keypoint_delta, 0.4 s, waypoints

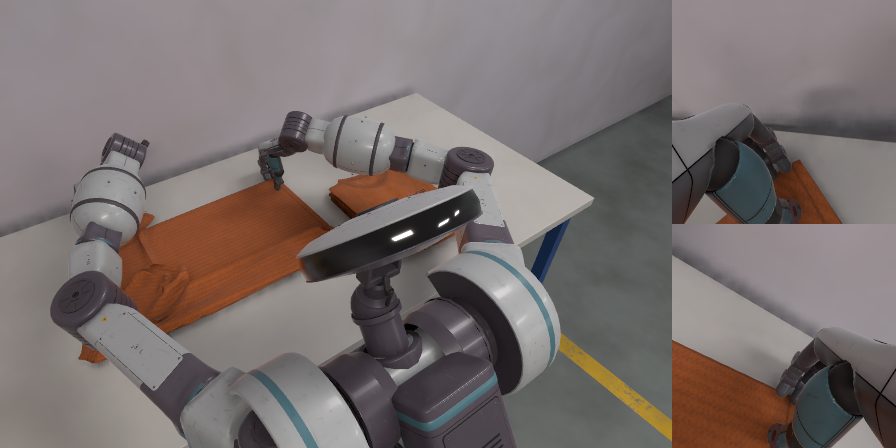R -147 966 1296, 0 100 0, -51 0 86, 34, tips 21 31 153, 30 85 155, 6 85 155. L -583 961 1111, 0 100 1, 99 0 -16, 35, tips 22 -30 153, 30 -85 154, 5 -86 154. Base. Camera 1792, 3 66 75, 100 -4 0

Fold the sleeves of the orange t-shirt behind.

R500505500503500496498500504t500500500i500500500m500500500 L500506500496499501505499499t500500500i500500500m500500500 B500500500
